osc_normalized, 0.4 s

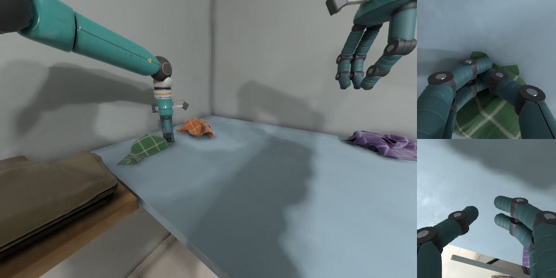R 512 -209 178, 0 -1 -100, 100 -2 0, 18, tips 0 -18 145, 12 17 147, -12 17 147. L 646 247 -22, 1 -1 -100, -87 -49 0, 0, tips 0 1 145, 12 -2 147, -12 -1 146. Base. Head 10 22. Camera 193 16 173, 91 16 -37, 17 -98 0

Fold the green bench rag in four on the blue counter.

[0.000, 0.000, 0.000, 0.000, 0.000, 0.000, 0.72, 0.000, 0.000, 0.000, 0.000, 0.000, 0.000, 0.000, 0.000, 0.000, 0.004, 0.000, -0.003, 0.000, 0.000, 0.000, 0.99, 0.000, -0.040, -0.033, 0.000, 0.038, -0.027, 0.000, 0.033, -0.027, 0.000, 0.000, 0.000, 0.000, 0.000]
